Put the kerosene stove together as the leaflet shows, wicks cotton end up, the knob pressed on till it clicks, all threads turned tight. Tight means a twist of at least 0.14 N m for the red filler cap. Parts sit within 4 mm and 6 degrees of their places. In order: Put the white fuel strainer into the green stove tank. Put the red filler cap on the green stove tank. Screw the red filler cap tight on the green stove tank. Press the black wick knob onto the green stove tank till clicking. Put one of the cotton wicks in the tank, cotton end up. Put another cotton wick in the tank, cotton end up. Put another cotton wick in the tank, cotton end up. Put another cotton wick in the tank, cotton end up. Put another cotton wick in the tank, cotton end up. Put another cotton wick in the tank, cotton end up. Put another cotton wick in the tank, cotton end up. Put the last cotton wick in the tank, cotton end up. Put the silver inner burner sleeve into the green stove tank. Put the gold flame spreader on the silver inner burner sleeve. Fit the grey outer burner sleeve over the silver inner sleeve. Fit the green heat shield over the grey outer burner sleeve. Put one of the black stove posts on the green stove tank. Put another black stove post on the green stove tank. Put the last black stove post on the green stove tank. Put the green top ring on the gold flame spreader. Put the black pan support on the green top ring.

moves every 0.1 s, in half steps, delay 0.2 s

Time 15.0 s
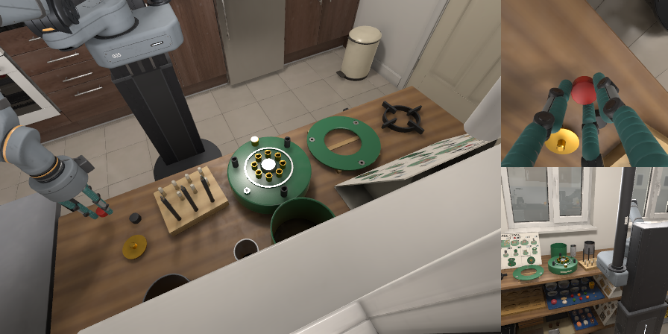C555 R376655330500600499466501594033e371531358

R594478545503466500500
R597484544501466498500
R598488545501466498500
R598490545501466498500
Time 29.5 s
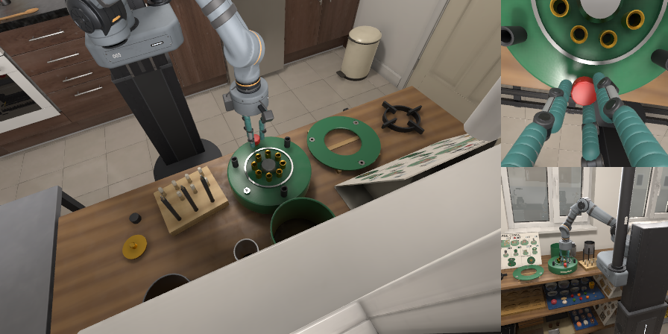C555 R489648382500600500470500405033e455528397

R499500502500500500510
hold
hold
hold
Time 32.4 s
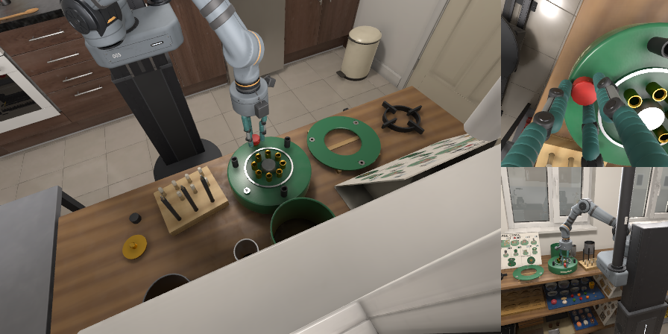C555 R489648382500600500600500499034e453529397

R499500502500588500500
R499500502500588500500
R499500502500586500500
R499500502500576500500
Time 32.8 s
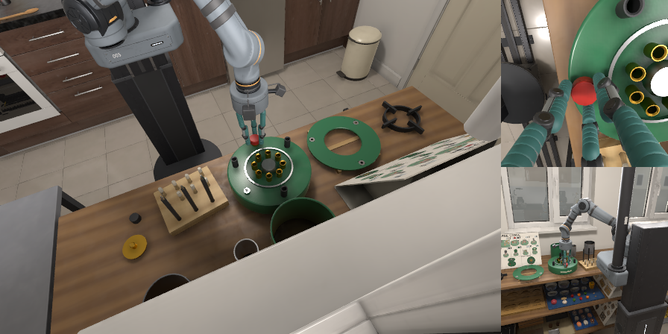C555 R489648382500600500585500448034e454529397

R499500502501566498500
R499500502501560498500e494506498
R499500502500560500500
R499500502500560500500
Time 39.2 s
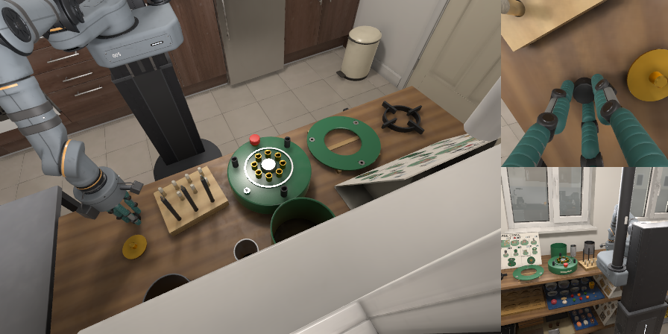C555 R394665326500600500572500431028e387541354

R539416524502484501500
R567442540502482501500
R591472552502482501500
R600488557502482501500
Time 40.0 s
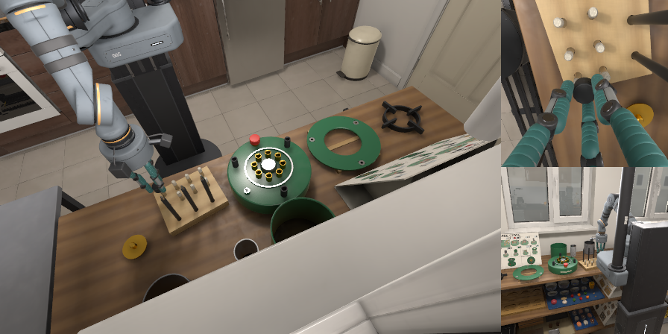C555 R421645342500600499586500449028e402521368

R606492539500482500500
R609492524501482498500
R608494508501482498500
R608492488500484500500
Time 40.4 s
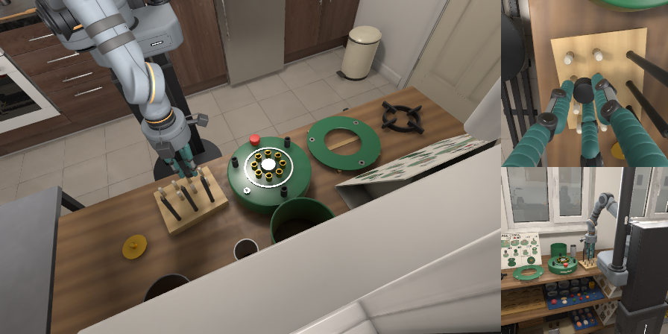C555 R443643351500600499592500461028e418520375

R609492471500484500500
R603494455498482499500
R593494445498482499500
R577494443498486499500
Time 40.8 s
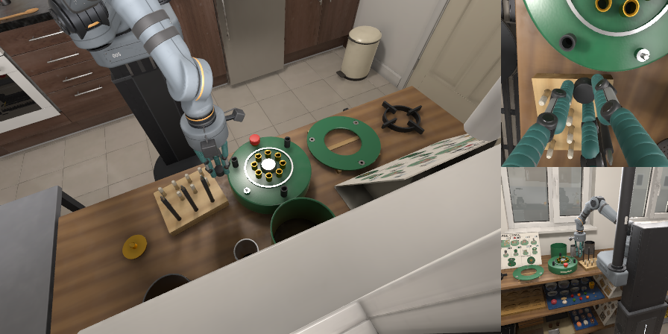C555 R466641348499600501596501473028e433526377

R563494449497488498500
R535496469
R513498490
hold
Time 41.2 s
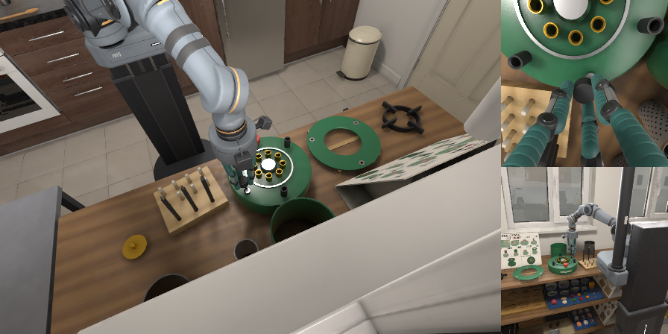C555 R481641338499600501599501483028e444539373

hold
R501512498
R501524498
R501532498
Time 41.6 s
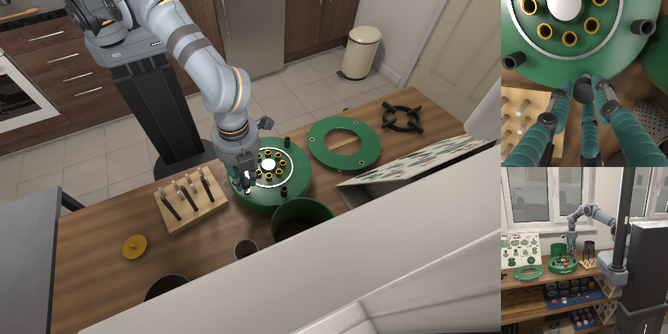C555 R482640336500600499599500484028e445540373

R500534500
R500532500
R500526500
R500520500
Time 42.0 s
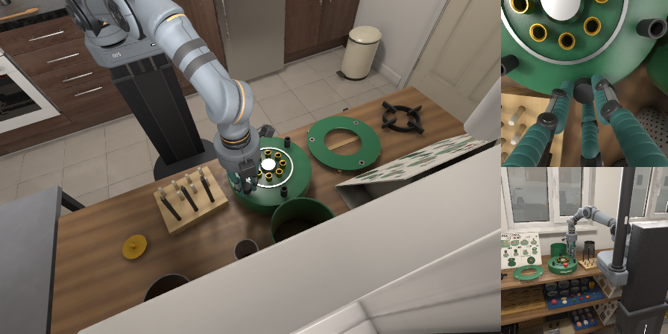C555 R483647336500600500599500484028e446544373

hold
hold
R500506500
R500494500
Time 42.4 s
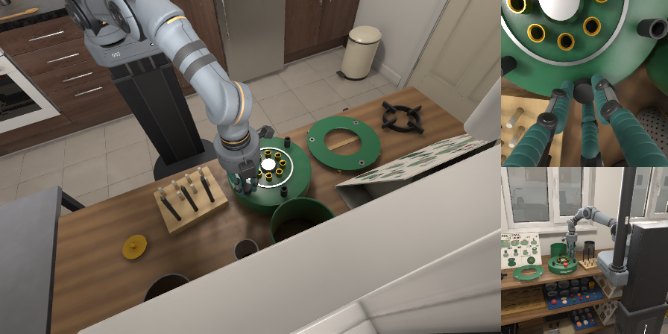C555 R483648336500600499599499484028e446545372

R500492500
hold
hold
R500492500500500500511
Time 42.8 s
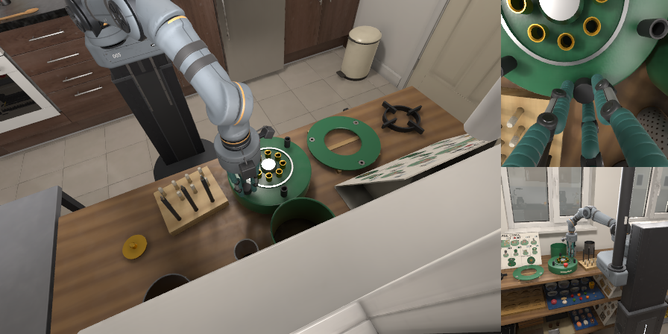C555 R483648336500600500599500484028e446544373

hold
hold
hold
hold
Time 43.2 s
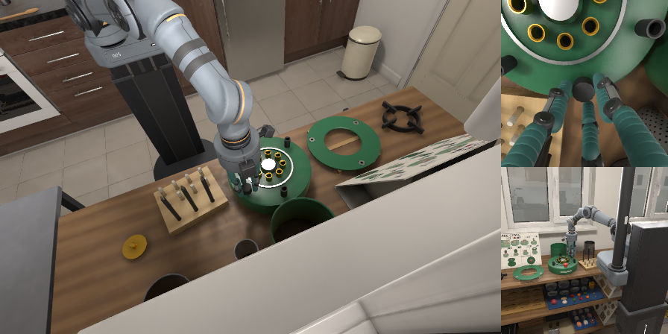C555 R483646336500600499599500484037e446544373

R499502502
R496484505500498500500
R494454508e484468508
R486430515500496500500
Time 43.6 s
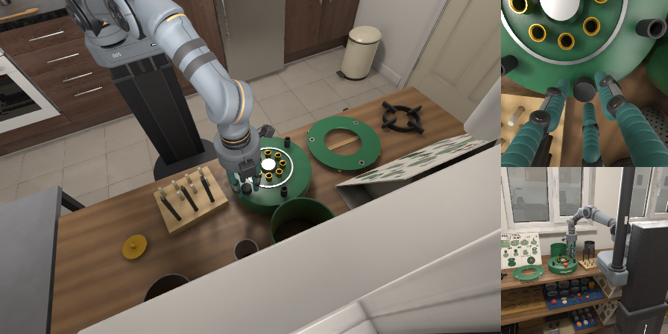C555 R483647336500600500599500484039e446544373

R475418527502490501500
R467416535502484501500
R457422538502482501500
R441446536502484501500
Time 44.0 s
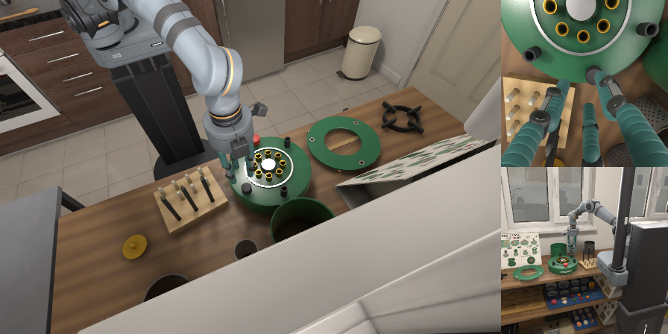C555 R479631341500600499599499489039e441533376

R423480530502484501500
R416518520502484501500
R419546512503484502500
R432568507503484502500
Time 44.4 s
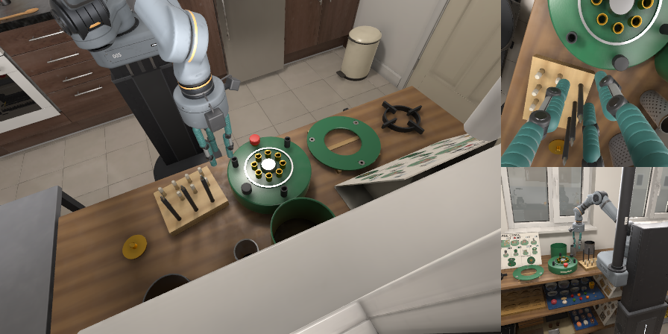C555 R465622348501600499600499502039e429517381

R449582505502484501500
R466582505500486500500
R482572504500488500500
R493548500500492500500
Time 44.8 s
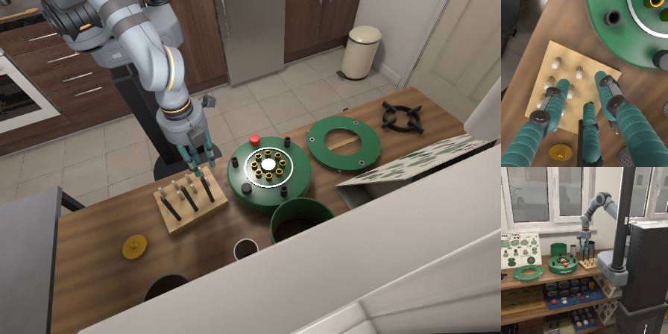C555 R452638349500600500599500514039e423519378

R498522499
hold
hold
hold
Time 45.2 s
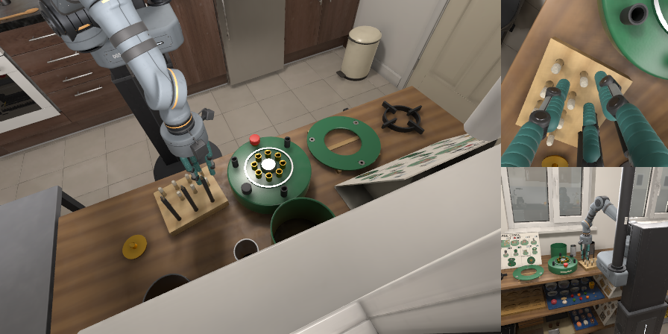C555 R450646349500600500598500519039e425526375

hold
R500500500500500500482
hold
hold
hold
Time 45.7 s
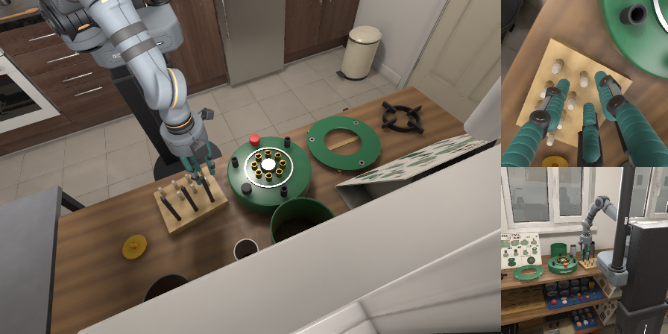C555 R450646349500600500598500518039e425526375

hold
hold
R500504500
R499514502
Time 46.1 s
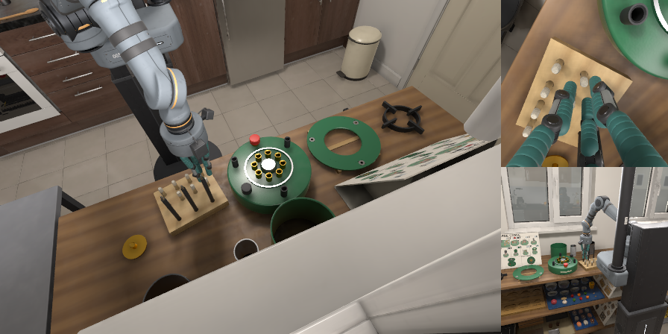C555 R450646349500600500598500519022e425526375

R500532500
R500552500
R500550500
hold
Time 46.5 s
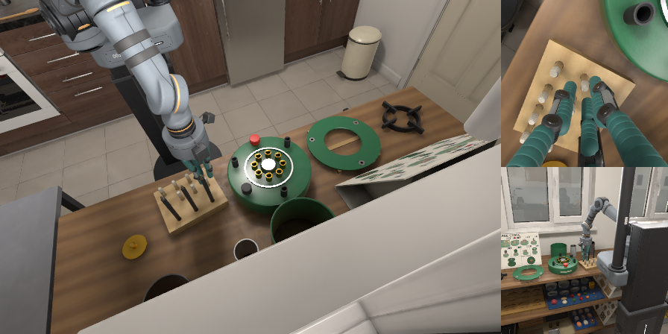C555 R450651349500600500598500518022e426528374

R498504499
hold
R500500500
R502500501500500500487
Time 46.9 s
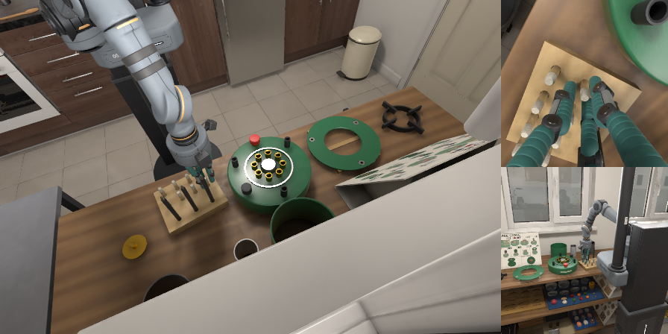C555 R450656349500600500598500519021e427533372

R500500500
hold
hold
R500500500
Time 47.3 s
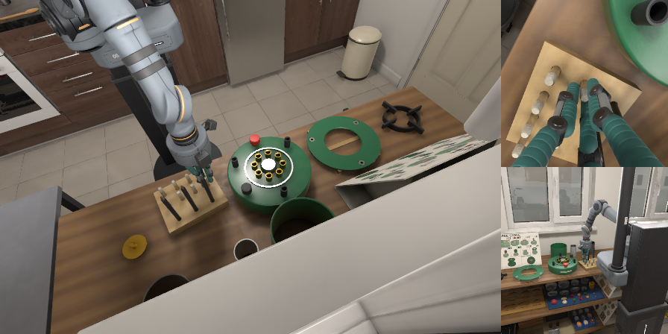C555 R450656349500600500598500519012e427533372

hold
R502480501500500500497
R502446501500500500497
R518422503500500500497
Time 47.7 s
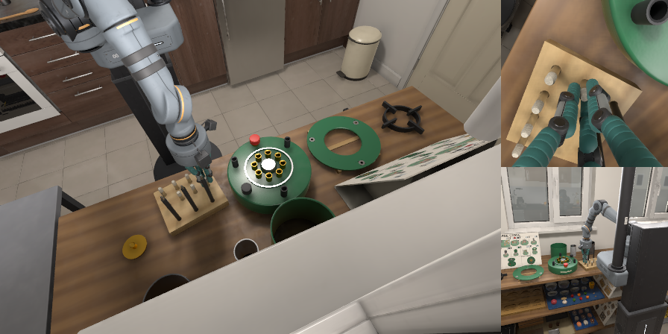C555 R450656350500600500598500518011e427533372

R542420507502500501497
R573432509502500501497
R593452512500500500497
R604468515500500500504
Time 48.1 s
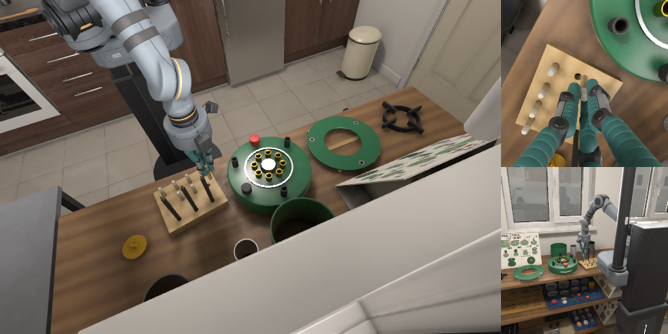C555 R456640350501600500598499518011e426523377

R608478515
R608482515
R606484514
R606482514
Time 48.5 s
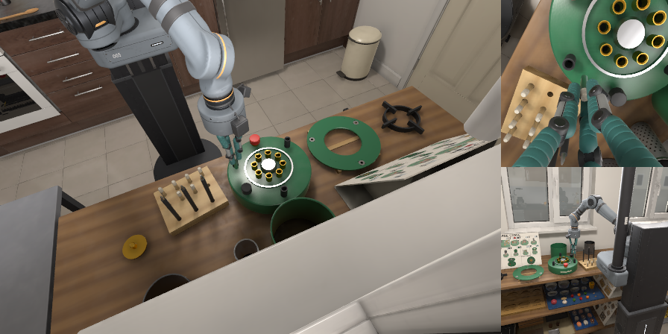C555 R478633353500600501598500518011e438524382

R606482514
R595494513
R577512510
R549516504
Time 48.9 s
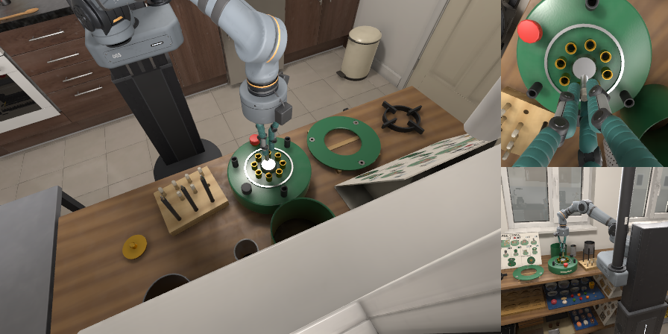C555 R501629356500600501598500518011e454533386

R522510501
hold
hold
hold
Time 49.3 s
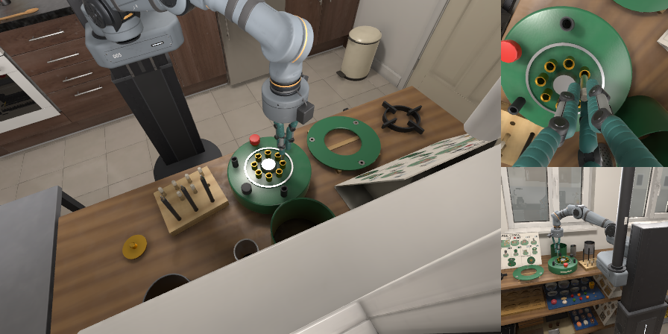C555 R510632357500600500598500518011e463541388

R500500500
R500506500
R500518497
R500528497
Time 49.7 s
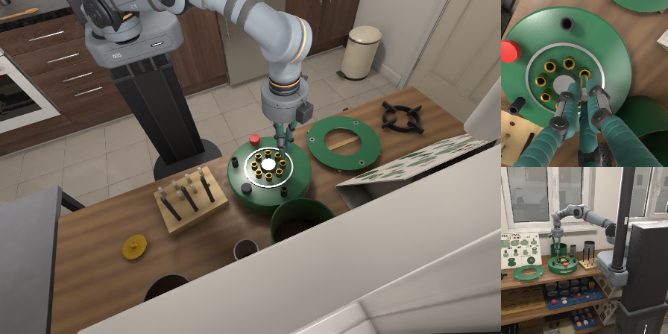C555 R510632357500600500598500518011e462541388

R501534498
R500534500
R500530500
R500520500
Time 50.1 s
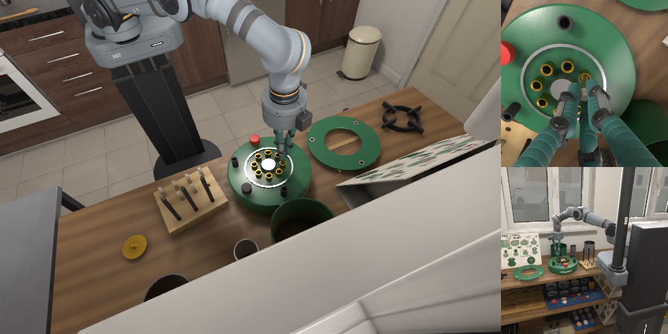C555 R510638357500600500598500518011e463544388

hold
hold
R500502500500500500510
hold
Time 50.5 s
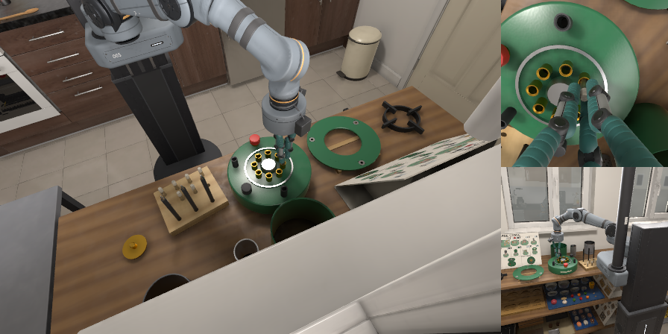C555 R510642357501600500598499518011e463547388

hold
hold
R500494500
R500466500
